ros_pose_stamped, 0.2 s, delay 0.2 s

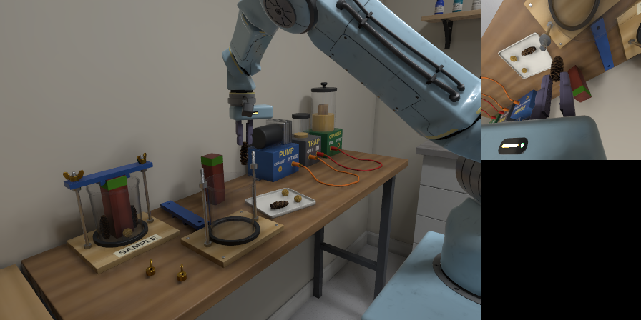R 596 7 222, 0 6 -100, 43 90 5, 14. Base. Camera 32 588 406, 67 -68 -28, -72 -69 -4
pose: {position: {x: 0.5956, y: 0.0069, z: 0.2225}, orientation: {x: -0.222, y: -0.975, z: -0.028, w: 0.005}}
gripper: {position: 0.0137}
base: {forward: 0.0000, left: 0.0000, turn_left: 0.000}

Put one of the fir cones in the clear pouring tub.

pose: {position: {x: 0.5608, y: 0.0992, z: 0.2255}, orientation: {x: -0.043, y: -0.998, z: -0.043, w: 0.009}}
gripper: {position: 0.0102}
base: {forward: 0.0001, left: 0.0000, turn_left: 0.000}
